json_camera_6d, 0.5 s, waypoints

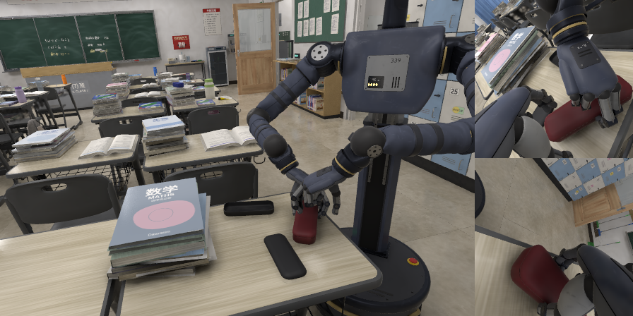R 209 163 856, -5 100 2, 96 5 -29, 53, tips 15 12 125, 24 80 125, 6 80 125, -10 43 56, -22 42 51. L 212 134 759, 8 92 39, 96 4 -29, 73, tips 15 -3 124, 24 -91 125, 6 -91 125, -10 -40 66, -21 -39 60. Camera 1267, -7 -92 -38
{"right": {"position": [0.209, 0.163, 0.856], "rotation": [0.292, -0.002, 0.956, 0.955, 0.048, -0.292], "gripper": 0.053, "thumb": [0.015, 0.012, 0.125], "index": [0.024, 0.080, 0.125], "middle": [0.006, 0.080, 0.125], "ring": [-0.010, 0.043, 0.056], "little": [-0.022, 0.042, 0.051]}, "left": {"position": [0.212, 0.134, 0.759], "rotation": [0.282, -0.397, 0.873, 0.956, 0.037, -0.292], "gripper": 0.073, "thumb": [0.015, -0.003, 0.124], "index": [0.024, -0.091, 0.125], "middle": [0.006, -0.091, 0.125], "ring": [-0.010, -0.040, 0.066], "little": [-0.021, -0.039, 0.060]}}

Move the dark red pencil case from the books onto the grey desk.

{"right": {"position": [0.209, 0.164, 0.857], "rotation": [0.294, -0.001, 0.956, 0.955, 0.048, -0.294], "gripper": 0.039, "thumb": [0.019, 0.060, 0.109], "index": [0.022, 0.054, 0.120], "middle": [0.005, 0.054, 0.117], "ring": [-0.010, 0.043, 0.056], "little": [-0.021, 0.041, 0.051]}, "left": {"position": [0.190, 0.148, 0.787], "rotation": [0.282, -0.395, 0.874, 0.956, 0.038, -0.291], "gripper": 0.073, "thumb": [0.015, -0.003, 0.124], "index": [0.024, -0.091, 0.125], "middle": [0.006, -0.091, 0.125], "ring": [-0.010, -0.040, 0.066], "little": [-0.021, -0.039, 0.060]}}
